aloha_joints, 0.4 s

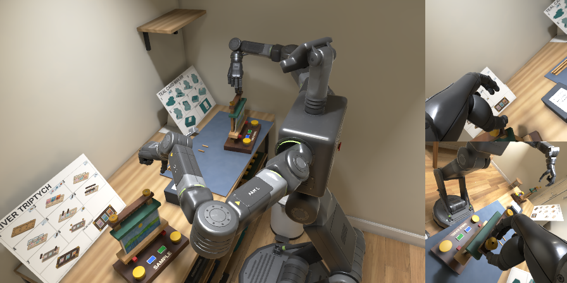R joints 108 57 -111 52 136 -105 -110, 450 -445 1121, 0 1 -100, -32 95 1, 35, tips 15 22 124, 24 72 125, 6 72 125, -10 40 66, -22 39 60. L joints 134 76 -121 125 70 -52 46, 458 285 1176, 26 -5 -96, -94 20 -26, 55, tips 15 -12 124, 24 -82 125, 7 -82 125, -10 -40 66, -22 -39 60. Torso joints 373. Base. Camera -129 891 1860, 40 -70 -59, -89 -45 -7
[2.330, 1.319, -2.116, 2.174, 1.214, -0.914, 0.803, 0.57, 0.015, -0.012, 0.124, 0.024, -0.082, 0.125, 0.007, -0.082, 0.125, -0.010, -0.040, 0.066, -0.022, -0.039, 0.060, 1.885, 0.998, -1.939, 0.916, 2.378, -1.841, -1.915, 0.36, 0.015, 0.022, 0.124, 0.024, 0.072, 0.125, 0.006, 0.072, 0.125, -0.010, 0.040, 0.066, -0.022, 0.039, 0.060, 0.373, 0.000, 0.000, 0.000]

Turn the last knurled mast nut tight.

[2.330, 1.319, -2.116, 2.173, 1.215, -0.913, 0.802, 0.58, 0.015, -0.012, 0.124, 0.023, -0.082, 0.125, 0.007, -0.083, 0.125, -0.010, -0.040, 0.066, -0.021, -0.039, 0.060, 1.884, 0.990, -1.938, 0.912, 2.365, -1.856, -1.931, 0.36, 0.015, 0.022, 0.124, 0.024, 0.072, 0.125, 0.006, 0.072, 0.125, -0.010, 0.040, 0.066, -0.021, 0.039, 0.060, 0.373, 0.000, 0.000, 0.000]
